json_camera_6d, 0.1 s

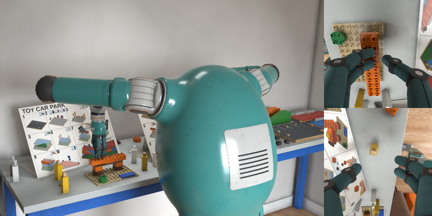R 168 89 1921, -3 97 25, 60 21 -77, 57, tips 0 -38 146, 12 37 147, -12 37 146. L -267 190 1737, -3 97 26, -50 -24 83, 13, tips 0 16 146, 12 -14 147, -12 -13 146. Base. Camera 714, 3 -97 -25
{"right": {"position": [0.168, 0.089, 1.921], "rotation": [0.798, -0.127, 0.589, 0.602, 0.213, -0.770], "gripper": 0.057, "thumb": [0.000, -0.038, 0.146], "index": [0.012, 0.037, 0.147], "middle": [-0.012, 0.037, 0.146]}, "left": {"position": [-0.267, 0.190, 1.737], "rotation": [-0.865, 0.103, -0.492, -0.501, -0.240, 0.831], "gripper": 0.013, "thumb": [0.000, 0.016, 0.146], "index": [0.012, -0.014, 0.147], "middle": [-0.012, -0.013, 0.146]}, "base": [0.000, 0.000, 0.000]}

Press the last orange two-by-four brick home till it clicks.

{"right": {"position": [0.168, 0.090, 1.921], "rotation": [0.798, -0.127, 0.589, 0.602, 0.213, -0.770], "gripper": 0.057, "thumb": [0.000, -0.038, 0.146], "index": [0.012, 0.036, 0.147], "middle": [-0.012, 0.037, 0.146]}, "left": {"position": [-0.267, 0.197, 1.737], "rotation": [-0.864, 0.102, -0.492, -0.502, -0.239, 0.831], "gripper": 0.014, "thumb": [0.000, 0.017, 0.146], "index": [0.012, -0.015, 0.147], "middle": [-0.012, -0.015, 0.147]}, "base": [0.000, 0.000, 0.000]}
